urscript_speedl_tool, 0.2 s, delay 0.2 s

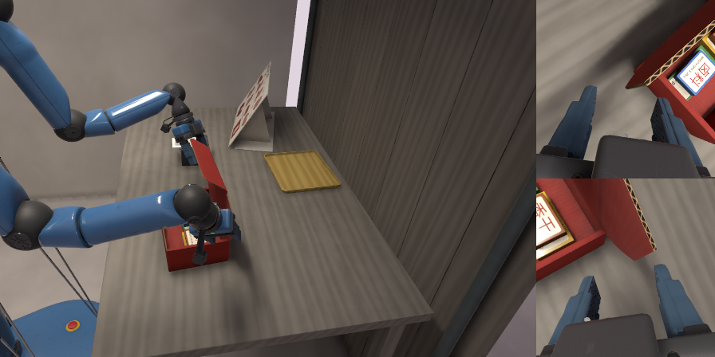R -54 672 731, 26 83 50, 96 -27 -6, 56. L -175 688 1123, 41 84 -35, -56 -7 -83, 56. Base. Camera 843, 4 56 83, 100 -8 0

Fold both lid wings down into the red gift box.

speedl(in_tool([0.054, 0.018, 0.045, 0.46, 0.38, 0.09]), a=5) # right
rq_move(104) # right
speedl(in_tool([0.060, -0.017, 0.023, -0.41, 0.27, 0.69]), a=5) # left
rq_move(104) # left
set_base([0.000, 0.000, 0.00])
